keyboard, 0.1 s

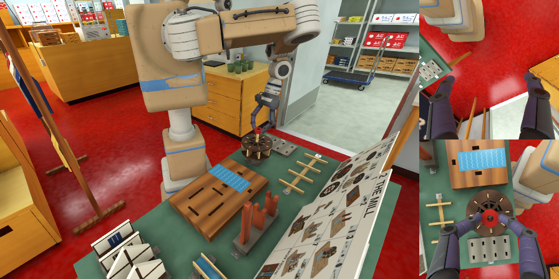R 185 433 728, -27 94 -20, -59 0 80, 27, tips 0 -20 146, 0 24 146. L 68 234 1213, 0 100 0, -27 0 96, 126, tips 0 75 146, 0 -74 147. Base. Camera 597, -2 55 84, 100 4 0

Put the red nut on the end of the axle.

R> f2 x15
